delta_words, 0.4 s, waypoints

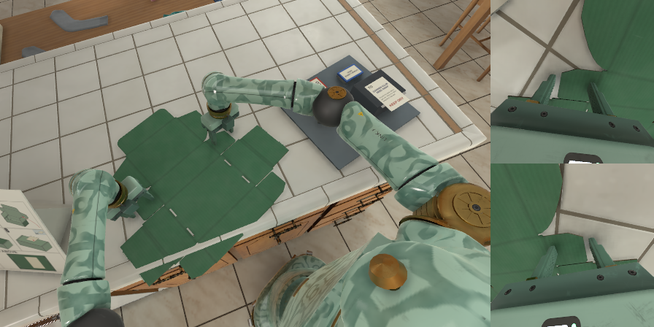R -113 712 438, -7 100 -6, 71 9 70, 62. L -347 712 203, 7 100 7, 70 -10 70, 61. Base. Camera 1648, -5 91 42, 100 5 0

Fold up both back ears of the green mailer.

R left 11 down 4 near 11 tipnear 1 close 1 L right 11 down 4 away 10 tipright 1 close 1 B500500500
